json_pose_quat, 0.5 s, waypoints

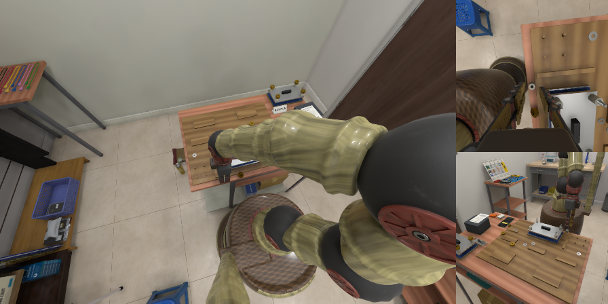R 290 144 65, 0 0 -100, 100 -1 0, 34. Camera 36 179 763, 46 -10 -88, -21 -98 0
{"arm": {"position": [0.290, 0.144, 0.065], "rotation": [0.001, -0.710, -0.705, -0.001], "gripper": 0.034}}

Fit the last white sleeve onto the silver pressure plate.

{"arm": {"position": [0.289, 0.144, 0.032]}}
